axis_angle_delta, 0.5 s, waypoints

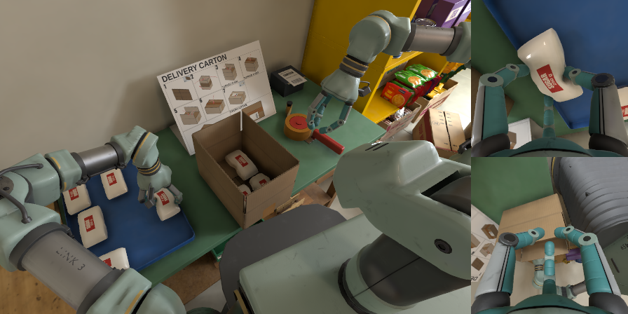R 392 -221 257, -9 41 -91, -82 49 30, 20, tips 0 -18 146, 16 9 147, -15 9 147. L 478 229 55, -1 -1 -100, -22 97 0, 61, tips 0 33 146, 36 -24 146, -33 -21 146. Base. Camera 24 168 733, 58 -23 -78, -39 -92 -2

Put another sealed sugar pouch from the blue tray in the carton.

right position: -0.2 -0.1 0.0; rotation: -0.26 -0.96 -0.06 0.1; thumb: 0.0 0.0 0.0; index: 0.0 0.0 0.0; middle: 0.0 0.0 0.0
left position: -0.6 -3.1 13.9; rotation: 0.95 -0.26 -0.18 5.3; gripper: 4.7; thumb: 0.0 -0.4 0.0; index: 0.1 0.2 0.0; middle: 0.0 0.2 0.0
